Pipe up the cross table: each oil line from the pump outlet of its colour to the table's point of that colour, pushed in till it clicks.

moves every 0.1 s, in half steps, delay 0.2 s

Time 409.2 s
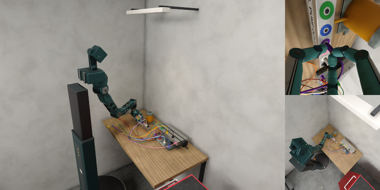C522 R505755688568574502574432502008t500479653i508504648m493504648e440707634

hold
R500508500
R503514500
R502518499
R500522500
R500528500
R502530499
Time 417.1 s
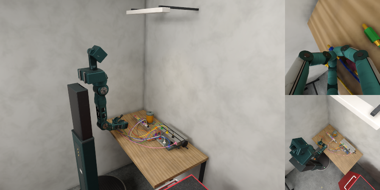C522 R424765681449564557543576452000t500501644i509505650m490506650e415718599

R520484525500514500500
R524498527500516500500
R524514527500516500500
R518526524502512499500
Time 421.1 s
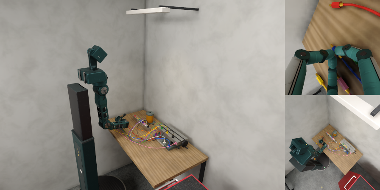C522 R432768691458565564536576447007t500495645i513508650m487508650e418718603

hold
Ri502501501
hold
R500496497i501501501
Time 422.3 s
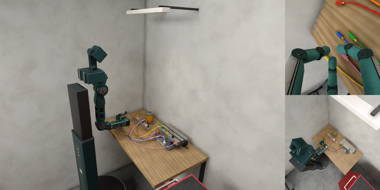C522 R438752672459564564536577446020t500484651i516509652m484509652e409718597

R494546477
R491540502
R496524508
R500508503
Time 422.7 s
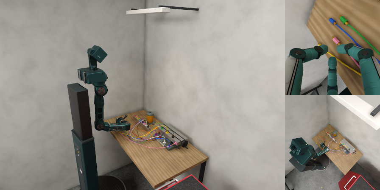C522 R437760665458564564535577447022t500481652i517510652m483510652e408718598

hold
hold
R491506515
R484512528
R483516531500502500500
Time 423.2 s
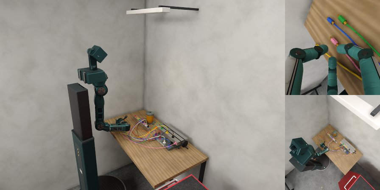C522 R437761666458564564536577446022t500481652i517510652m483510652e408718598

R485520530
R486526524
R489528519
R493524511
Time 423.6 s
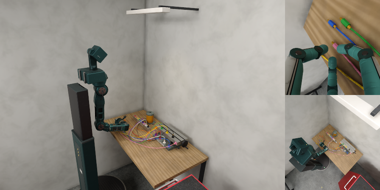C522 R433765672458565564535576446022t500481652i517510652m483510652e409718597

R498516504
R501510502
hold
R500502500
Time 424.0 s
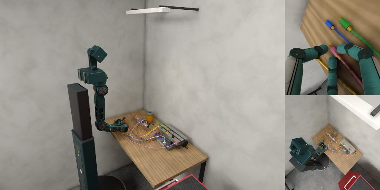C522 R432770674459564564535577446022t500481652i517510652m483510652e411718598

Rm499501500
Ri501501501
hold
R500502500t500502501i499499501m501499501
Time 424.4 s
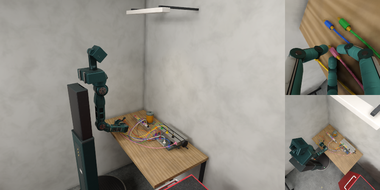C522 R432770674459564564535577446021t500481652i516509652m484509652e411718598

R500504500t500504501i497498501m503498501
R500508500t500505500i496498500
Rt500506500i495497500m504498500
R498508501t500503500i497499500m501500500
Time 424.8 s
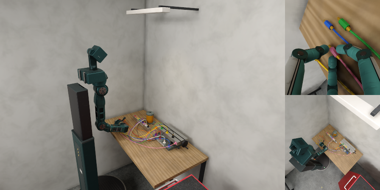C522 R433770674459564565535577446014t500484653i513508653m487508652e411718598

Rt500510495i487492493m513493493
Rt500523486i471483478m529483479
R498506501t500531476i461477461m539477462
Rt500525480i460477458m540477459
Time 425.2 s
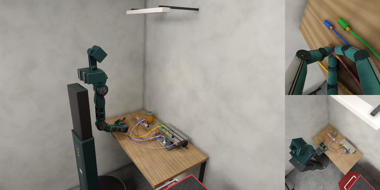C522 R433770674459564565535577446002t500497648i510506652m489506651e411718598

R497504500t500519485i463478463m537478464
hold
Rm537479463
hold
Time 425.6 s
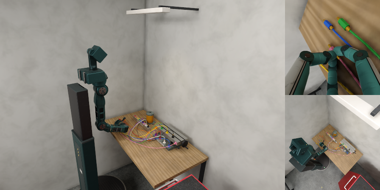C522 R433770674459564565535577446000t500501645i509505651m491505651e411718598

hold
R500500500
R500490500500500497500
R502462499506498482500m537479464
R504434499513496465500
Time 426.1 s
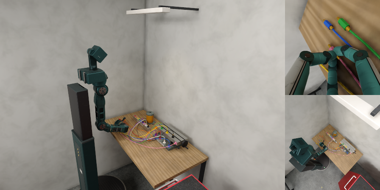C522 R433770674459565564535576446000t500501645i509505651m491505651e410718597

R507430499514492453500
R512440499510490451500
R517450502509490453500i463479464
R522454503507490451500
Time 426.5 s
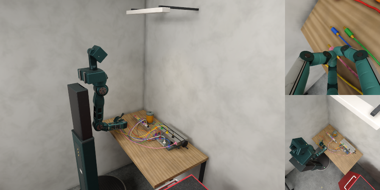C522 R434758674474568568557568454000t500501645i509505651m491505651e403717593

R524456502506490452500
R524458502503490452500t500517486
R527462502503488452500
R530464502502488450500
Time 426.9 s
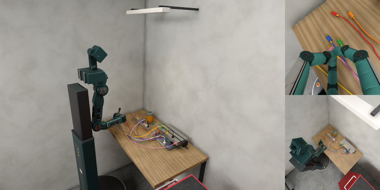C522 R440748674494571570581545462000t500501645i509505651m491505651e402717591

R534466504500488452500
R534468504497488451500t500518486
R535470503497490451500
R537472502496488452500
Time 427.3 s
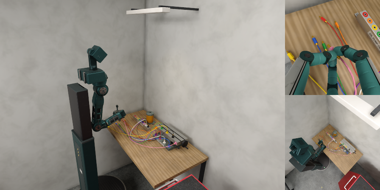C522 R447740675514569571594513470000t500501645i509505651m491505651e403717591

R540474502493488452500
R541474504492488451500t500517486m536479465
R544476504490488452500i464479465
R546478504489488453500t500517487m536479466
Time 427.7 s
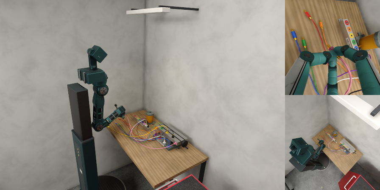C522 R455734676531563571595477478000t500501645i509505651m491505651e406717593

R549480505486490453500
R551480503484490454500
R556480504480490455500i464479466
R562482505478490456500t500516487m535480467
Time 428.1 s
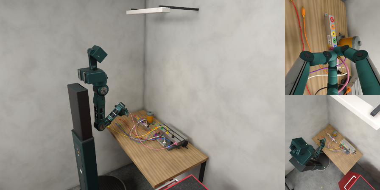C522 R466729677546555569582444490000t500501645i509505651m491505651e411718596

R569484507474492457500i465480467
R576488507471494459500t500516488m535480468
R590494508467496465500i465480468
R603504506462500471500
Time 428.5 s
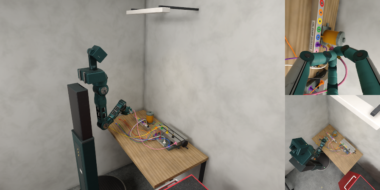C522 R480725678559550564560420507000t500501645i509505651m491505651e419718604

R608528505465506487500t500515488m534480468
R596548503471512502500i466480468m534480469
R560538502483510508500i466480469
R522514498
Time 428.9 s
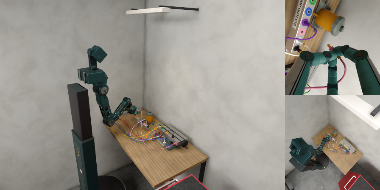C522 R502729679567554551547416527000t500501645i509505651m491505651e432715616

hold
hold
hold
hold
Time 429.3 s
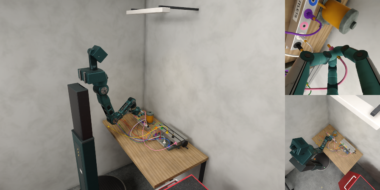C522 R507732678567559546551419530000t500501645i509505651m491505651e434715617

R510520503494502505500
R515538503490502510500
R515550503488502514500
R511556501487502515500
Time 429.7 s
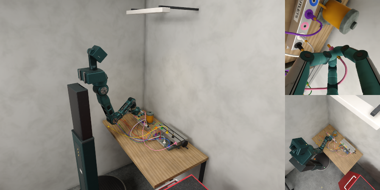C522 R508735679566561543553421532000t500501645i509505651m491505651e436714619

R508558501489502511500
R504558499493500508500
R502552499497500505500
R499542498
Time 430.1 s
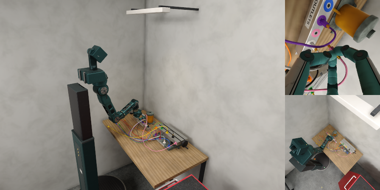C522 R510747679560570537560429537000t500501645i509505651m491505651e439712621

R499524498
R498510501
hold
hold
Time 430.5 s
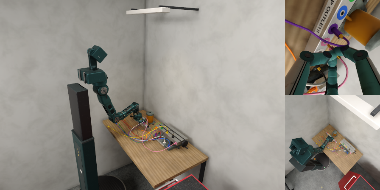C522 R510755678559572537561430538000t500501645i509505651m491505651e438713621

R501506502500498497500
R501510502501498494500
R500512500
R500510500
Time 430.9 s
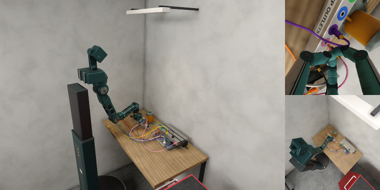C522 R510755679560571538560429538000t500501645i509505651m491505651e437713620

R501510502499500498500
R502510503
R500512503
R500514503
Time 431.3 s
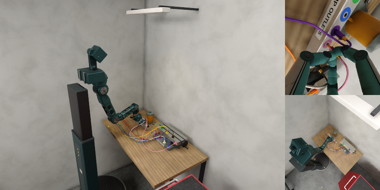C522 R510757678561570538559428538000t500501645i509505651m491505651e437713620

R500516503
R500518503
R500518503
hold
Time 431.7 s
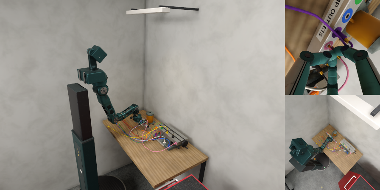C522 R510758678561569538558428537000t500501645i509505651m491505651e436714619

hold
hold
R500516503
R500518503
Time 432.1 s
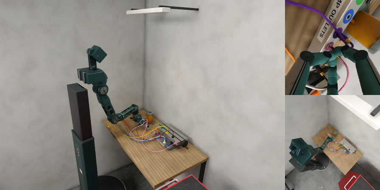C522 R510759678562569538558427537000t500501645i509505651m491505651e436714619

R500520503i466480468
hold
R501520502
Ri465480468m535480468
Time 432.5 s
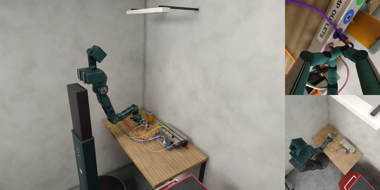C522 R510759679562568539558427537000t500501645i509505651m491505651e436714619

Rt500516488
Ri465480467
hold
R500514503t500512491i469482473m531482473
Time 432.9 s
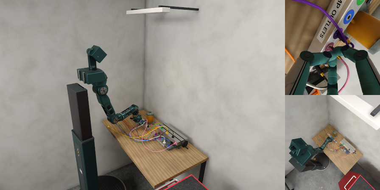C522 R510759679562568539557427537000t500501645i509505651m491505651e436714619

R500506503t500498500i484491489m515491489
R501502502t500482505i503502499m497502499
R501502502t500478506i509505501m491505501
Rt500482506i511506502m489506502
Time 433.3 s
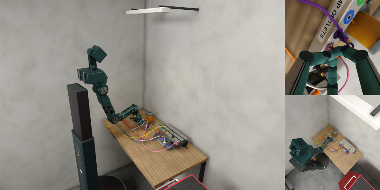C522 R510759678561569538558428538001t500497646i510506651m490506651e436714619

Ri511507503m490506503
R502496503t500495502i510506502m492505502
R504490505t500495502i509505502m493504502
R507484505501502502500t500495502
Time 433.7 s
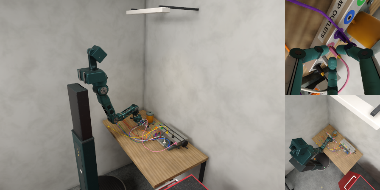C522 R510759678561570538559428538023t500482651i517510652m482511652e436714619

R508482507t500496502
R507484505t500499500i506503502
Rt500501500i505503502
Rt500502499i504502502m498501501
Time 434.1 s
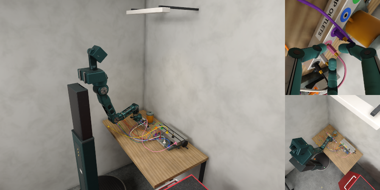C522 R510756679560570538560429537031t500477653i521512652m479512653e437713620

R502498503m499501501
Ri501501501m500500501
Ri490494499m511494499
Ri478488489m523487487
Ri478487487m523487487
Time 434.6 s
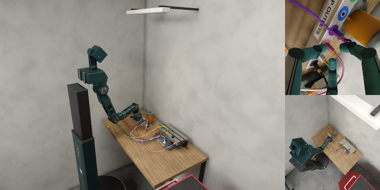C522 R510756679561570538560429537030t500479652i521512653m479512654e438713620

Ri479488485m521488484
Ri480488483m520489483
hold
hold
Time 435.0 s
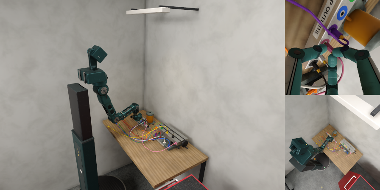C522 R511755679561570538559428537009t500479652i508504648m493504648e438713620

hold
hold
hold
R500508500
R500514500
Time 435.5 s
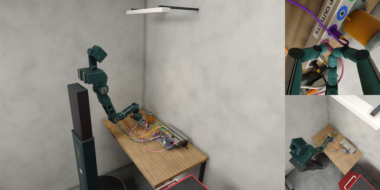C522 R511755679561570538559428537009t500479652i508504648m493504647e438713620

R499518498
R499524498
R499528498
R499528498
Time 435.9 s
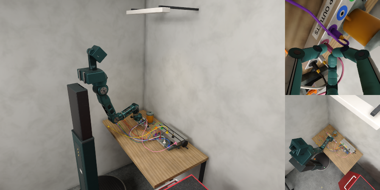C522 R511756679562569538558427536008t500479652i507504647m493504647e437713620

R499526498
hold
hold
R499510498t500501500i512507506m488507506
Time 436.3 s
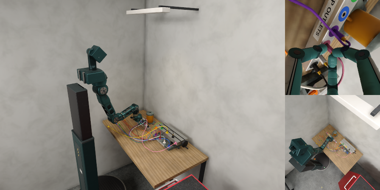C522 R511757679562568539558427536009t500479652i508504647m493504647e437713620

R499498498i514508507m486508507
R500496500i515509508m484509508
R502494503i512507505m493504503
hold
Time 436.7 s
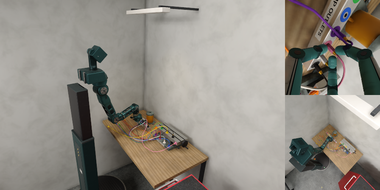C522 R510757679560570538560429537023t500480652i517510652m483510653e437713620

R500492500
R487472493i504502501
R468454485501502502500i502501500
R442454487509508508500i499500500m499500500
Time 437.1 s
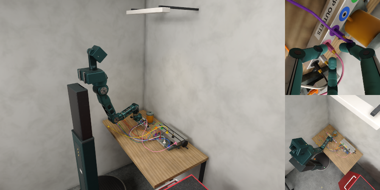C522 R509754678561570538559429537029t500480652i523513655m481511653e437714619

R424470496516516518500i495497498m502499499
R422498510521522527500i494497498
R432522520520526535500m502499499
R438530525516526540500
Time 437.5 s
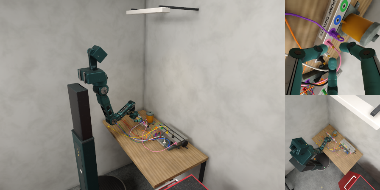C522 R495748677556573539571433523026t500480652i520511654m481511653e431716615

R444526526513522543500
R444522523510520543500
R446518522509520544500
R449514519506520546500
